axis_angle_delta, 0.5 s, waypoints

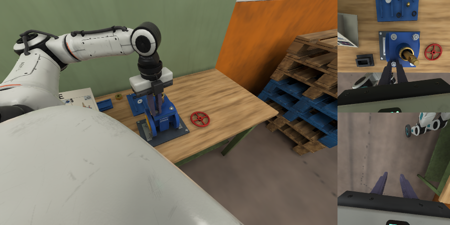R 382 -588 1128, 0 0 -100, 40 92 0, 45. L 334 291 987, 0 0 -100, 95 -30 0, 16. Base. Head 40 49. Camera 130 50 1333, 50 43 -75, 64 -76 0

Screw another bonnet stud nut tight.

right position: 0.0 0.0 -0.1; rotation: 0.65 0.15 0.74 0.6
left position: 0.0 0.0 0.1; rotation: 0.00 0.00 -1.00 19.3; gripper: 0.0
head: -0.6 0.0
